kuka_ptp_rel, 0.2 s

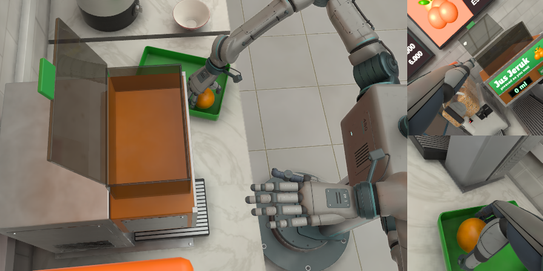R joints 123 63 41 103 -66 -45 17, 549 -253 49, -15 0 -99, 88 46 -13, 89, tips 15 -4 122, 21 99 121, 4 100 123, -12 100 119, -28 98 100. L joints 150 73 94 123 -57 -109 85, 412 220 504, 47 0 -88, -88 0 -47, 27, tips 56 -103 74, 27 -140 92, 4 -150 97, -17 -141 92, -40 -120 81. Torso joints 835. Camera 601 395 1252, -4 -39 -92, -100 0 4

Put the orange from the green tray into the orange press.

R: PTP_REL {A1 -0.41, A2 -0.11, A3 -0.42, A4 0.17, A5 -0.79, A6 0.96, A7 0.11}
R: GRIP(88.4)
L: GRIP(26.1)
